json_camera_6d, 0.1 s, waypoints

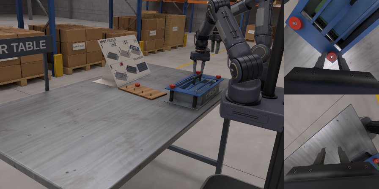R 497 -297 1834, -5 94 33, 39 32 -86, 39. L 349 -144 1666, -6 95 32, -99 -1 -15, 37. Base. Camera 491, 5 -94 -33
{"right": {"position": [0.497, -0.297, 1.834], "rotation": [0.918, -0.089, 0.386, 0.393, 0.321, -0.862], "gripper": 0.039}, "left": {"position": [0.349, -0.144, 1.666], "rotation": [0.139, 0.323, -0.936, -0.989, -0.008, -0.150], "gripper": 0.037}, "base": [0.000, 0.000, 0.000]}

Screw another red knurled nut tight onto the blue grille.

{"right": {"position": [0.496, -0.297, 1.833], "rotation": [0.915, -0.090, 0.393, 0.400, 0.319, -0.859], "gripper": 0.039}, "left": {"position": [0.349, -0.144, 1.666], "rotation": [0.138, 0.324, -0.936, -0.989, -0.009, -0.149], "gripper": 0.032}, "base": [0.000, 0.000, 0.000]}
